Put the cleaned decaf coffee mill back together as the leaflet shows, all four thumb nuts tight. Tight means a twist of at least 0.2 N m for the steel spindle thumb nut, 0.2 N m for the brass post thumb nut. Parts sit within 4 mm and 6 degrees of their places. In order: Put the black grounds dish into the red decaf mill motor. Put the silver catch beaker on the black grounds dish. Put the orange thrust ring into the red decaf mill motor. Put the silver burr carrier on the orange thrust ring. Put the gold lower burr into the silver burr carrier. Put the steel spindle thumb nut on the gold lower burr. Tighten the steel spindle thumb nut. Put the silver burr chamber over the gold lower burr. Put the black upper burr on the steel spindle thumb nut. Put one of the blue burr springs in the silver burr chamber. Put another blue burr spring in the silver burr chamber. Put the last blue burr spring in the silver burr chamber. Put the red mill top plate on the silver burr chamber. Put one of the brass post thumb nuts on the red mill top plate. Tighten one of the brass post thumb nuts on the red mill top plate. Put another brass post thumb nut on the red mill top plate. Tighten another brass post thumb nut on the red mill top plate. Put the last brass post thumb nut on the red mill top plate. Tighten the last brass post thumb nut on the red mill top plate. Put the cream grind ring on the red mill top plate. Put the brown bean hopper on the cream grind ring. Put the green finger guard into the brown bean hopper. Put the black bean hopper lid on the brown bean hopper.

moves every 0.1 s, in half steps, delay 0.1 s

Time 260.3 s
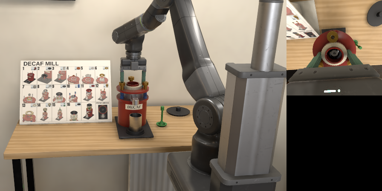C519 R492619631500600499598500517083e527513560

hold
R502498499
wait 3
R502498496500500500510
R502498496500500500507
R502498499
hold
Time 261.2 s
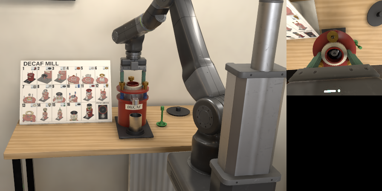C519 R492619631500600499598500517083e527513560

hold
hold
R502494499
R502478499
R504458499
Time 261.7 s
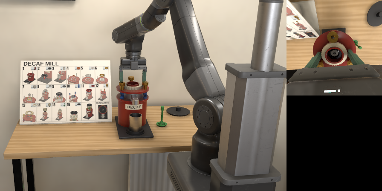C519 R492619631500600499598500517090e527513560

R507442500
R518438504
R539454516
R563478526500500500460
R582498535500500500460
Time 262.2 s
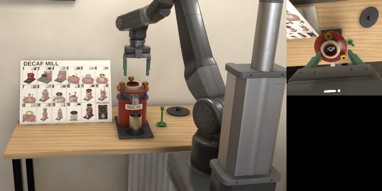C519 R498606634500600500598500517090e532509556

R594510541500500500460
R598516543
R598516543
R596514541502500499460
R596516541502500499472
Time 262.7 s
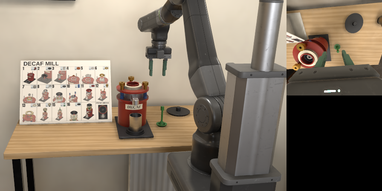C519 R523609646499600499598501518041e540510563

R598516543
R599516542
R596516541
R596516541
R596516541
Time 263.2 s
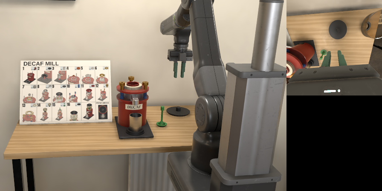C519 R549614658500600499598501517022e549514573

R596516541
R595516543
R595516543
R596516541
R596516541
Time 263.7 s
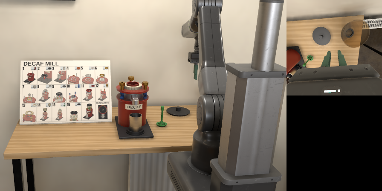C519 R572618669500600499598501517022e560523585

R595516543
R595516543
R594516541
R587520538
R568534530
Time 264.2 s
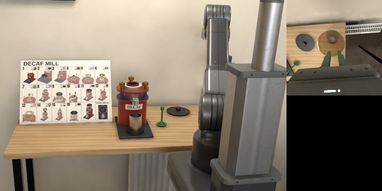C519 R599623681500600499598501517022e573536597

R547544521
R523538508
R506526501
hold
hold
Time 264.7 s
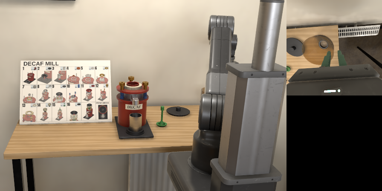C519 R610632687500600499598500517022e579547603

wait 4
R496498498
R495498496
hold
R498498497
hold
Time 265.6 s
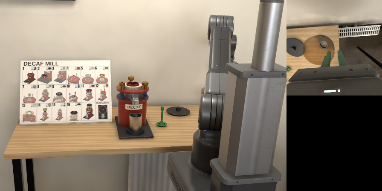C519 R609633686500600500598500517022e579546603

hold
R498508497
R498524497
R498538497
R498542497502500499478
R498532497
R498518497
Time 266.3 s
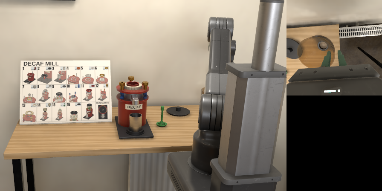C519 R609640686500600500598500517022e579549604

R499508498
hold
hold
hold
hold
R494476495
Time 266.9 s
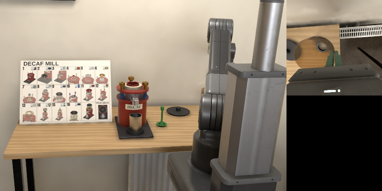C519 R609643686500600500598500517004e579550605

R483452490
R458434479
R435432465
R420436457
R413444454
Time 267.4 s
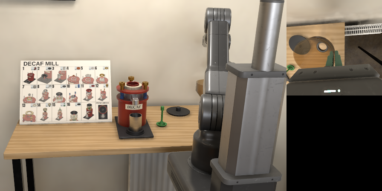C519 R599630681501600501598499517004e574539599

R410446454
R410446454
R410446454
R410446454
R412446453
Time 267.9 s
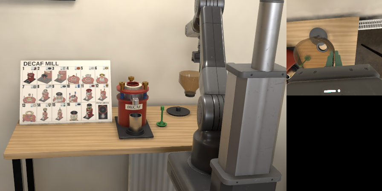C519 R575616669501600501598499517004e562523585

R412446453
R412446453
R412446453
R413446454
R411446455
